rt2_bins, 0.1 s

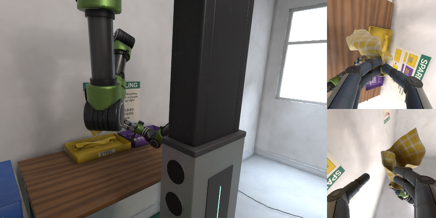R 484 -54 1056, 30 83 47, -94 34 0, 49, tips 0 -34 145, 12 33 147, -12 33 146. L 450 43 1277, 47 0 -88, 88 4 47, 0, tips 0 10 144, 12 -7 147, -12 -7 146. Base. Camera -429 453 1344, 73 -66 -21, -66 -75 4

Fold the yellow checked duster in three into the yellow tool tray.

0 130 130 128 128 128 130 176 128 133 128 128 123 128 128 123 128 128 128 128 128 128 128 255 128 128 128 128 128 128 128 128 128 128 128 128
